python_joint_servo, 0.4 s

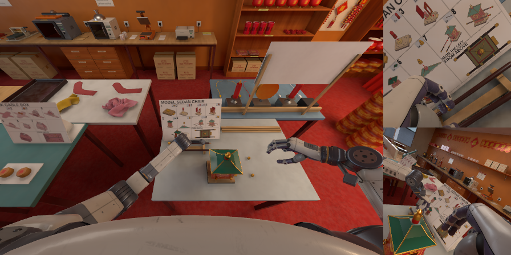R joints -31 50 31 111 115 -67 -55, 370 -352 1118, 10 47 -88, 64 65 42, 44, tips 14 18 124, 24 76 125, 6 76 125, -10 40 66, -22 39 59. L joints 22 8 -45 81 -6 -66 48, 558 33 896, 0 1 -100, -100 0 0, 22, tips 15 -28 125, 24 -65 125, 6 -65 125, -10 -40 66, -22 -39 59. Torso joints 906. Base. Head 0 51. Camera 126 0 1612, 63 0 -78, 0 -100 0
right.servo_j([-0.548, 0.881, 0.546, 1.944, 1.998, -1.164, -0.960])
right.gripper.move(0.044)
right.move_thumb(0.014, 0.018, 0.124)
right.move_index(0.024, 0.076, 0.125)
right.move_middle(0.006, 0.076, 0.125)
right.move_ring(-0.010, 0.040, 0.066)
right.move_little(-0.022, 0.039, 0.059)
left.servo_j([0.390, 0.135, -0.788, 1.414, -0.101, -1.147, 0.832])
left.gripper.move(0.022)
left.move_thumb(0.015, -0.028, 0.125)
left.move_index(0.024, -0.065, 0.125)
left.move_middle(0.006, -0.065, 0.125)
left.move_ring(-0.010, -0.040, 0.066)
left.move_little(-0.022, -0.039, 0.059)
torso.move(0.906)
base.move(0.000, 0.000, 0.000)
head.move(0.001, 0.895)

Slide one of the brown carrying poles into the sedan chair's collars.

right.servo_j([-0.547, 0.880, 0.545, 1.943, 1.999, -1.164, -0.961])
right.move_thumb(0.015, 0.018, 0.124)
right.move_index(0.024, 0.077, 0.125)
right.move_middle(0.006, 0.077, 0.125)
right.move_ring(-0.010, 0.040, 0.065)
right.move_little(-0.021, 0.039, 0.059)
left.servo_j([0.386, 0.103, -0.793, 1.288, -0.135, -1.039, 0.861])
left.move_thumb(0.015, -0.029, 0.124)
left.move_index(0.023, -0.066, 0.126)
left.move_middle(0.006, -0.066, 0.126)
left.move_little(-0.021, -0.039, 0.059)
